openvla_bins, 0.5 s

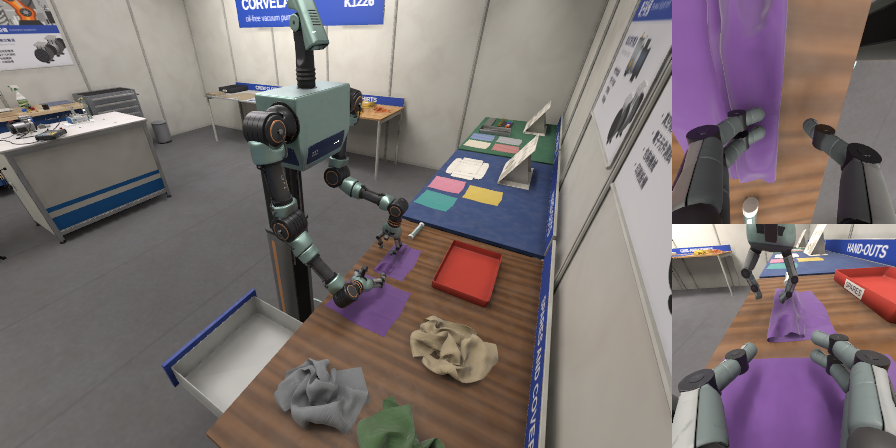R 156 209 1253, 52 -18 83, 84 29 -46, 59, tips 0 -39 146, 12 37 147, -12 38 147. L 241 116 1415, -10 79 61, -84 -40 38, 42, tips 0 30 145, 12 -29 146, -12 -28 146. Base. Camera 1716, -2 -84 -55

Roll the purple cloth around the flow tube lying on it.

128 128 128 128 128 128 121 128 128 128 128 128 128 128 128 128 135 133 126 128 128 128 86 128 128 128 128 128 128 128 127 128 128 128 128
